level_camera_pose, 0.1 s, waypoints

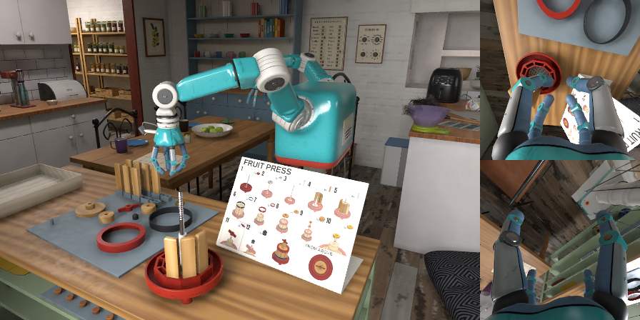R 107 314 1926, 0 100 0, -45 0 -89, 126, tips 0 -73 123, 72 0 123, 0 72 123, -72 0 123. L -201 350 975, -1 100 0, -38 0 92, 32, tips 0 22 123, 22 0 123, 0 -23 123, -23 0 123. Base. Camera 632, 0 31 95, 100 0 0
R527579732500600500455500411126t500500500i500500500m500500500r500500500 L450587494499600500462500592032t500500500i500500500m500500500r500500500 B500500500

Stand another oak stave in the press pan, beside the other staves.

L447589501498600500458499591032t500499500i501500500m500500499 B499500500
